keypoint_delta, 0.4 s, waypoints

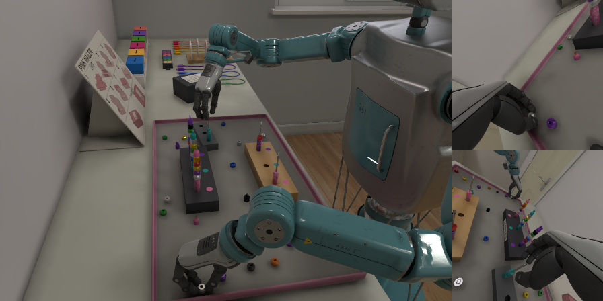R -40 424 871, 0 100 -1, -50 -1 -87, 27, tips 15 26 124, 24 68 125, 6 68 125. L -29 526 372, 0 100 0, 100 0 -9, 9, tips 15 -35 124, 23 -57 125, 7 -60 125. Base. Camera 547, 1 54 84, 100 -3 0

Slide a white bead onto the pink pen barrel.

R501518499497499496502500504t500500500i500500500m500500500 L513472522492500500509500500t500493498i500503499m499505498
